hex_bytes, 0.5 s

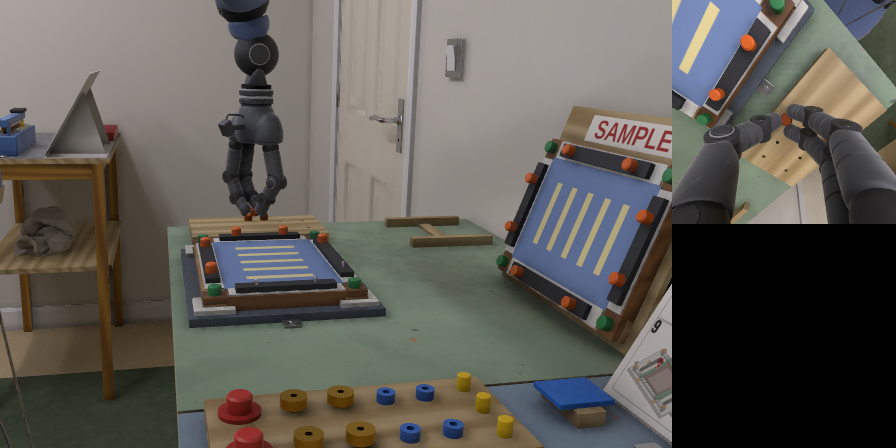R -138 263 1263, 0 100 0, -77 0 64, 3, tips 0 -14 177, 15 13 178, -15 10 178. Base. Camera 339, 1 23 97, 100 -3 0

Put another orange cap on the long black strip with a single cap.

9C7299720800800800FFF800800800800800800800800800800800800
